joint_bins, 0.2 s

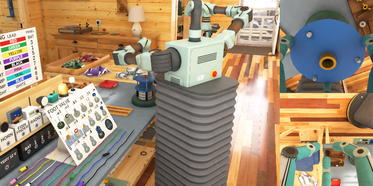R joints -8 117 15 98 -99 112 68, 373 -501 1170, 0 0 -100, 0 100 0, 30, tips 0 -23 146, 20 12 147, -20 12 147. L joints 82 3 -81 79 -139 119 -26, 506 -57 964, -1 0 -100, 49 -87 0, 142, tips 0 82 145, 68 -37 147, -68 -37 147. Torso joints 396. Base. Camera -996 1150 1601, 74 -57 -36, -61 -79 -1

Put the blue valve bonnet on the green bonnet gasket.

128 128 128 128 128 128 128 54 128 128 128 128 128 128 128 128 128 128 128 128 128 128 128 128 227 128 128 128 128 128 128 128 128 128 128 128 128 128
